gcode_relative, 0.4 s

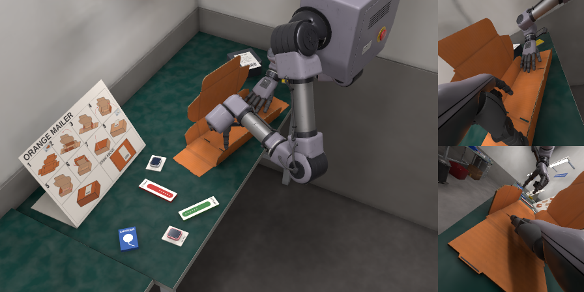R 335 -101 749, 1 19 -98, -4 98 19, 30, tips 55 104 74, 30 143 97, 5 154 101, -20 144 99, -44 122 86. L 278 217 880, -1 -11 -99, -70 71 -7, 58, tips 15 3 125, 25 -96 126, 5 -44 75, -11 -40 66, -27 -38 60. Base. Camera -524 1213 2112, 45 -54 -71, -77 -64 0

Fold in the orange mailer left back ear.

T1 G91 G1 X0.0 Y0.0 Z0.0 A0.0 B0.0 C0.0 S14.5
T1 M100 (index) 0.1 -1.0 0.5
T1 M100 (ring) -0.6 2.1 -3.0
T2 G91 G1 X37.1 Y84.0 Z10.9 A1.9 B-2.0 C-3.1 S69.5
T2 M100 (thumb) 0.8 5.2 -1.2
T2 M100 (index) 0.8 -6.4 -1.9
